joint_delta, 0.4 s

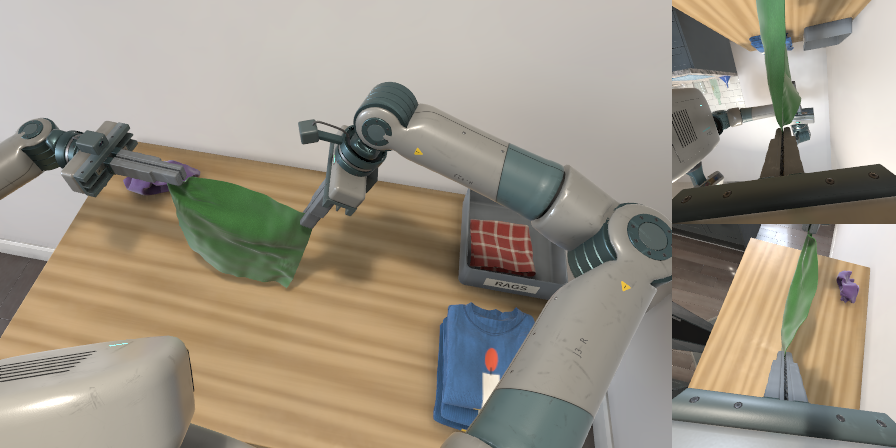R joints 92 29 -80 109 -76 78 -20, 532 7 275, -8 40 -91, 98 18 -1, 2. L joints 40 66 -40 107 164 -62 96, 505 222 347, -6 -100 8, 100 -6 0, 2. Torso joints 713. Base. Camera 55 -149 961, 57 13 -81, 26 -97 2

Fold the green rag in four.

R569463463485507592560498 L423487553520497548474501 B500500500
